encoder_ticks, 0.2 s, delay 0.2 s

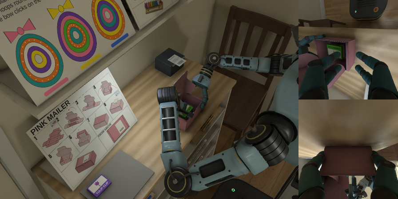R joints 26 36 -38 91 -85 69 18, 460 -68 37, -3 82 -57, -100 -5 -1, 101, tips 19 -59 132, 19 58 133, -19 59 132, -19 -61 132. L joints 40 40 -43 112 -108 90 145, 442 98 105, 4 -42 -91, -4 91 -42, 35, tips 19 26 131, 19 -26 131, -19 -25 131, -19 25 131. Torso joints 701. Base. Camera 46 809 1066, 41 -54 -73, -80 -60 -1
2348,2461,1621,3081,1079,2833,2252,101,19,-59,132,19,58,133,-19,59,132,-19,-61,132,2506,2506,1561,3323,824,3067,3703,35,19,26,131,19,-26,131,-19,-25,131,-19,25,131,701,0,0,2048

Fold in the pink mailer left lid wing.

2345,2458,1619,3078,1076,2828,2253,87,18,-23,134,20,3,130,-18,18,133,-19,-27,136,2572,2407,1521,3215,794,3073,3697,36,19,26,131,19,-26,131,-19,-29,132,-19,26,131,701,0,0,2048
